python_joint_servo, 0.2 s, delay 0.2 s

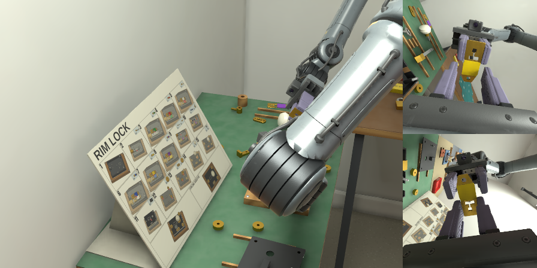R joints 37 60 -100 111 6 39 93, 263 -56 200, 0 100 0, -50 0 87, 26. L joints 45 44 -118 109 23 26 -84, 234 -38 183, 1 -100 1, -49 0 87, 43. Torso joints 594. Base. Camera 124 1078 826, 27 -81 -52, -95 -31 -2
right.servo_j([0.654, 1.048, -1.748, 1.942, 0.113, 0.681, 1.621])
right.gripper.move(0.026)
left.servo_j([0.777, 0.767, -2.053, 1.907, 0.399, 0.460, -1.474])
left.gripper.move(0.043)
torso.move(0.594)
base.move(0.000, 0.000, 0.000)

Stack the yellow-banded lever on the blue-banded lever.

right.gripper.move(0.041)
left.gripper.move(0.000)
